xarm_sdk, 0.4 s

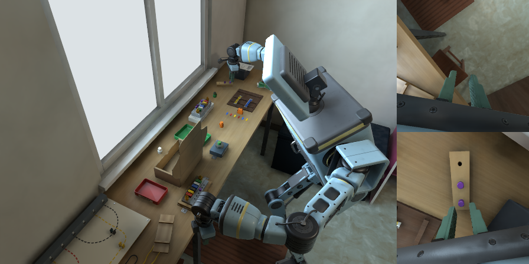R 159 -834 830, 1 -1 -100, -2 -100 1, 25. L 612 258 865, 0 0 -100, -7 100 0, 26. Base. Camera 756 835 1941, -16 -73 -67, -97 22 -1
right.set_servo_cartesian([159.5, -834.3, 830.3, 179.6, -0.6, -1.0])
right.set_gripper_position(195)
left.set_servo_cartesian([612.2, 257.7, 865.3, 179.8, -0.1, -176.3])
left.set_gripper_position(200)
base.move(0.0, 0.0, 0.0)

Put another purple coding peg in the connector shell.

right.set_servo_cartesian([160.7, -832.8, 820.0, 179.7, -0.6, -1.0])
right.set_gripper_position(164)
base.move(0.1, 0.1, 0.0)
